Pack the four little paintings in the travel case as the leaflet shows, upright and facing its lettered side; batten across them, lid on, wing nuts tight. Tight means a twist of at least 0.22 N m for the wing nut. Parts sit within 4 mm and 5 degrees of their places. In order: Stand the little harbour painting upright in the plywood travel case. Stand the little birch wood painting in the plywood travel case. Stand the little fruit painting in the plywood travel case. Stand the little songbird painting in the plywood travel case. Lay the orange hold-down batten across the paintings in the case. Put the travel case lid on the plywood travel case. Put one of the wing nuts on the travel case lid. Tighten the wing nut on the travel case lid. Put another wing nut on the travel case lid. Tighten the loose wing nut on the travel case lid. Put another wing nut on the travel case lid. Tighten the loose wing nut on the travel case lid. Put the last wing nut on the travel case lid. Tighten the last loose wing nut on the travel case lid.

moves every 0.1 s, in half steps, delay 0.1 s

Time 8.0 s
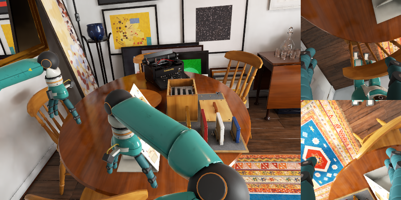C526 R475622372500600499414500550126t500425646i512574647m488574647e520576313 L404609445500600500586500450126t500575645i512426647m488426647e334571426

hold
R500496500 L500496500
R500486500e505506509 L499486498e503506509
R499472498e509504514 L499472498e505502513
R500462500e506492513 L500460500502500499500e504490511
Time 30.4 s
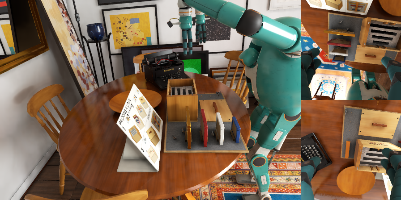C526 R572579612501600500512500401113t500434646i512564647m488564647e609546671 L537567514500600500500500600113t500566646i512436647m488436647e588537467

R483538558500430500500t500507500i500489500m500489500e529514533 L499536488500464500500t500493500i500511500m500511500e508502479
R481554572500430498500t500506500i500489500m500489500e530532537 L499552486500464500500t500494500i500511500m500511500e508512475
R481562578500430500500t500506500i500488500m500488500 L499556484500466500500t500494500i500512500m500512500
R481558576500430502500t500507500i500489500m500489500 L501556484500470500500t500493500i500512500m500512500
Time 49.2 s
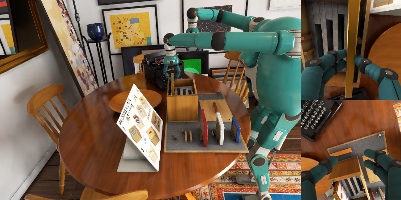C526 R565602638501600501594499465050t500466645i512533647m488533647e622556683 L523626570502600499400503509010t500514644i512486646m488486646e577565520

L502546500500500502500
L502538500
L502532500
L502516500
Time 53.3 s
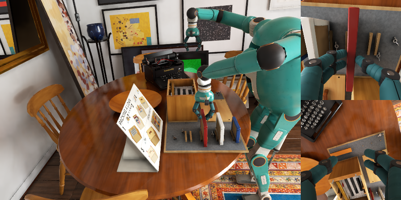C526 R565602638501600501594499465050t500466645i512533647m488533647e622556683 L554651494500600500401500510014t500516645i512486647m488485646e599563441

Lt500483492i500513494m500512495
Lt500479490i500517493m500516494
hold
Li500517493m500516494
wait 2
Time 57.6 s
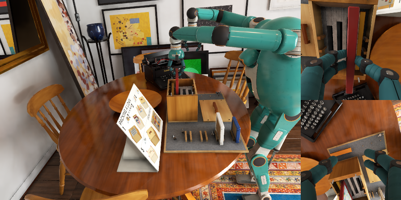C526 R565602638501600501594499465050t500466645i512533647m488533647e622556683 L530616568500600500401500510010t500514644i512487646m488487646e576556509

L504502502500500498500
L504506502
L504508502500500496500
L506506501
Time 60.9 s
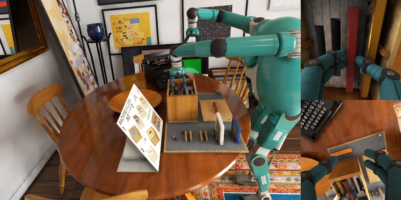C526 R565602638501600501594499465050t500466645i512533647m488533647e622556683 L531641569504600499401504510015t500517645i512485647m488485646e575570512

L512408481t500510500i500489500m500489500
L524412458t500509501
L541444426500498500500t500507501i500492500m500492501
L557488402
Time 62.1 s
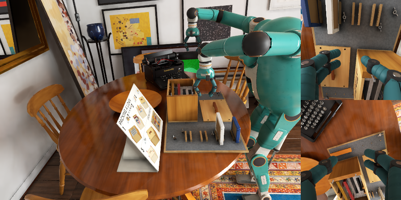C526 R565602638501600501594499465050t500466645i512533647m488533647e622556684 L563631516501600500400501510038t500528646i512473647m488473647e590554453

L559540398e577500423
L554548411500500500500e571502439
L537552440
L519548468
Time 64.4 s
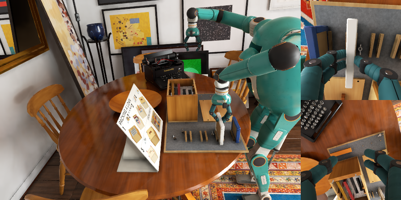C526 R565602638501600501594499465050t500466645i512533647m488533647e622556683 L574655492500600500401500510010t500513644i512486646m488486646e606561434

L498404502
L499390506e524446496
L490388525
L478396548500500498500
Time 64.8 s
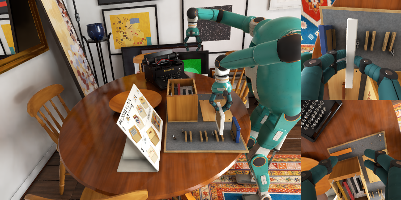C526 R565602638501600501594499465050t500466645i512533647m488533647e622556683 L574637493500600500401500510010t500513644i512486646m488486646e611553433

L467418573
L458434590
L453446601500500498500
L454454605
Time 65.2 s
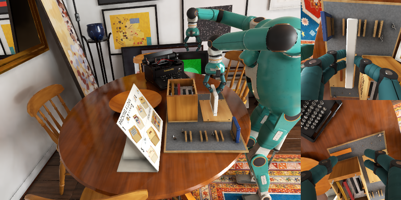C526 R565602638501600501594499465050t500466645i512533647m488533647e622556683 L567618507501600500401501511010t500513644i512486646m488486646e602547442

L454458605e435482594
Re502494502 L454458605500500500500e443480600
L454460605e451486603
L454456605500500500500e462488606
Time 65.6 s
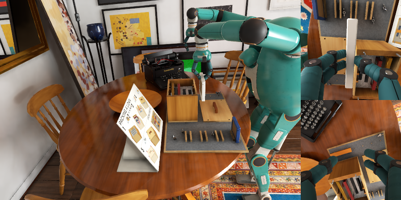C526 R565602638501600501594499465050t500466645i512533647m488533647e622556684 L557608529502600500401502511010t500513644i512486646m488486646e588544462

L454462605e468492609
L454470605e472496613
L453496603e479510614
L457526594500500500500e484526608
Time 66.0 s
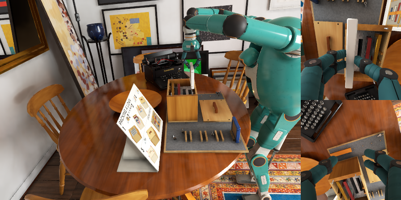C526 R565602638501600501594499465050t500466645i512533647m488533647e622555683 L547600552503600499401503511010t500513644i512486646m488486646e580542486

L468562567
L481592538
L491584513
L496562502
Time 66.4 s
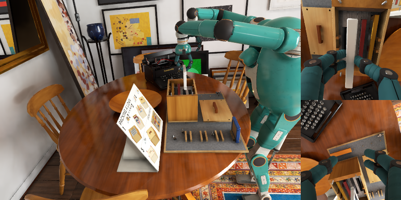C526 R565602638501600501594499465050t500466645i512533647m488533647e622555683 L540612567504600499401504511010t500513644i512486646m488486646e576550504

L500534498
hold
L500500500
hold
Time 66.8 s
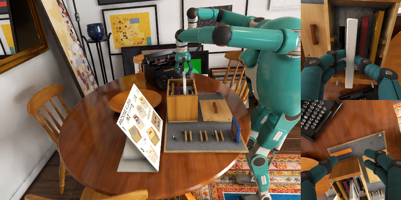C526 R565602638501600501594499465050t500466645i512533647m488533647e622555683 L540620568503600499401503511010t500513644i512486646m488486646e576555504

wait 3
L500500500
L500504500
L500508500
L500508500502498502500
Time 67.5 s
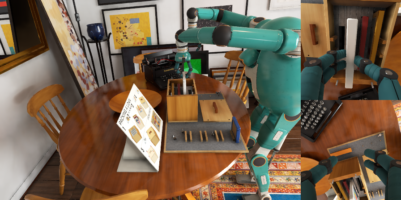C526 R565602638501600501594499465050t500466645i512533647m488533647e622555683 L540621568503600499401503511010t500513644i512486646m488486646e576555504

L500508502
L500508500
L500510500
L500510500
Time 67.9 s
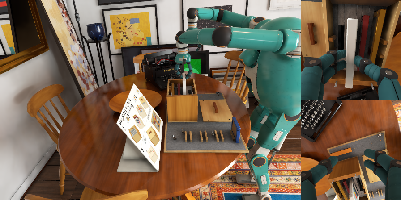C526 R565602638501600501594499465050t500466645i512533647m488533647e622555683 L540623568503600500400502510010t500513644i512486646m488486646e575556503

L500510500
L500508500
L500506500
hold
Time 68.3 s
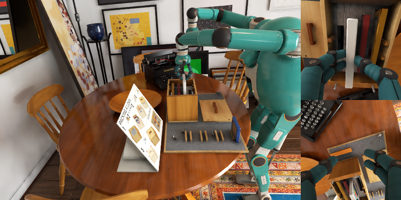C526 R565602638501600501594499465050t500466645i512533647m488533647e622555683 L540625568503600500400503510010t500513644i512486646m488486646e575557503

hold
hold
L500518500
L500536500
L502546500498502500500
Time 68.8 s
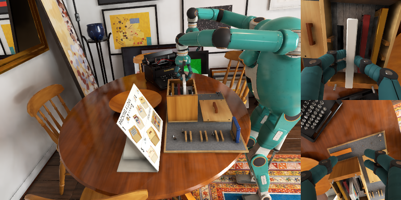C526 R565602638501600501594499465050t500466645i512533647m488533647e622555683 L540627568502600500400502510010t500513644i512486646m488486646e575558503

L500546500
L500546498
L500542498
L502534500
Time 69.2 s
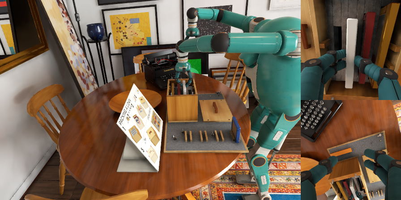C526 R565602638501600501594499465050t500466645i512533647m488533647e622555683 L540637568502600499401502510010t500513644i512486646m488486646e575563504

L500524502
L500514500
hold
hold
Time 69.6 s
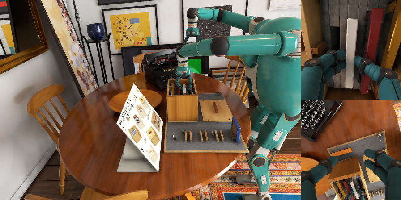C526 R565602638501600501594499465050t500466645i512533647m488533647e622555683 L540643568502600500401502510010t500513644i512486646m488486646e574566505

Lt500485493i500513495m500513495
L500498500t500495498i500505499m500504499
L500496500t500501500i500499500m500499500
L500490500500502500500t500502500i500498500m500498500
L500466500500516500500t500503500i500497500m500497500
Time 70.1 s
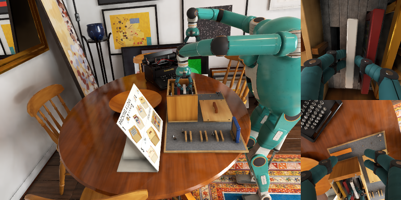C526 R565602638501600501594499465050t500466645i512533647m488533647e622555683 L540642568502600500401502511013t500515645i512484646m488484646e574566504

L500440500500532500500t500504500i500496500m500496500
L502434496500552500500t500511500i500490500m500490500
L509444489500570500500
L520464474500578500500t500508500
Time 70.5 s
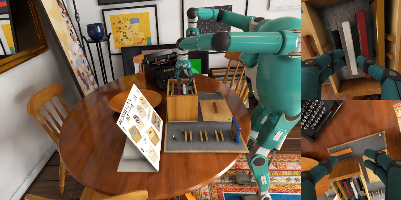C526 R565602638501600501594499465050t500466645i512533647m488533647e622555683 L540630567502600499408502539027t500522645i512478646m488478646e575561503

L530482455500578500500
L546500433500578500500
L557512420500578500500
L562520414500578498500
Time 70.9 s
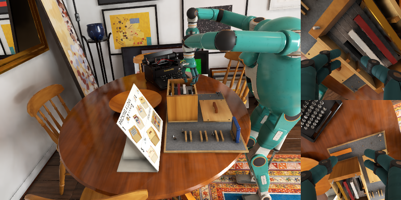C526 R565602638501600501594499465050t500466645i512533647m488533647e622555683 L548628556500600498445501584037t500527645i512474646m488474646e575557491

L560524416500578498500
L557524420500578498500e526500415
L555524423502578498500e531498421
L555524423500578498500
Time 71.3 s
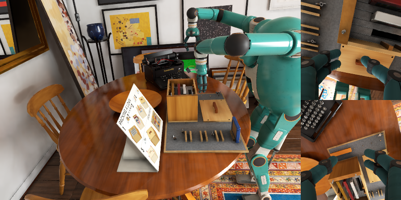C526 R565602638501600501594499465050t500466645i512533647m488533647e622555683 L561633538500600499501501600037t500528645i512473646m488474646e580558471

L555524423500578500500
L555524423500578498500
L555524423500578498500
L555524423500580498500
